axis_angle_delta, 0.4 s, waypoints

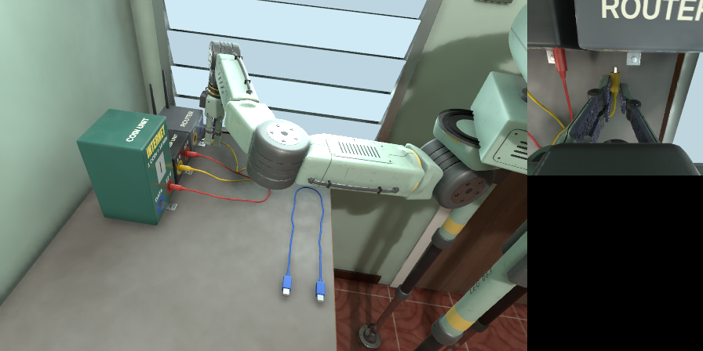R 808 -82 52, 12 4 -99, 27 -96 0, 13. Base. Camera 417 606 597, 24 -72 -65, -92 -38 8

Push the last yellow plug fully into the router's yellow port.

position: 0.3 0.2 0.0; rotation: 0.08 -0.59 0.81 0.1; gripper: 0.0
base: 0.0 0.0 0.0
